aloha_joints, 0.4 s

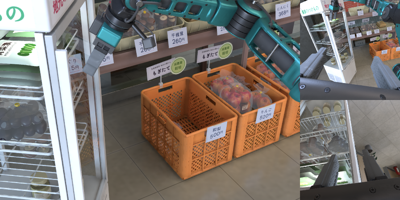R joints 18 109 -4 78 -89 82 -151, 381 -666 1187, 37 -34 -87, 68 73 0, 50. L joints 34 25 -10 113 -63 83 -60, 367 64 1151, -20 -98 -7, -91 21 -35, 94. Torso joints 204. Camera 808 170 1701, -48 -68 -56, -81 58 0
[0.598, 0.432, -0.166, 1.979, -1.105, 1.443, -1.051, 1.00, 0.309, 1.906, -0.062, 1.360, -1.553, 1.424, -2.640, 0.53, 0.204]

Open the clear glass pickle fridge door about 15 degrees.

[0.598, 0.431, -0.167, 1.979, -1.105, 1.444, -1.051, 1.00, 0.113, 1.916, 0.050, 1.256, -1.517, 1.358, -2.682, 0.45, 0.204]
